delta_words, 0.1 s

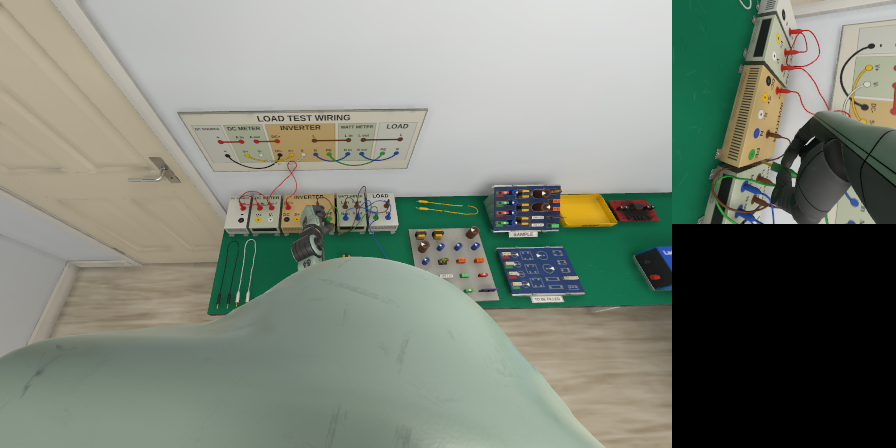R -31 848 479, 61 63 48, -68 10 73, 0, tips 23 45 128, 25 67 131, 8 54 76, -14 52 67. Base. Head 15 61. Camera 1001, 0 88 48, 100 0 0

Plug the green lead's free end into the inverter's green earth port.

R right 4 up 1 away 26 tipaway 6 cw 2 tipright 4t503520488i504480486m500500500r500500500 B500500500 E501500
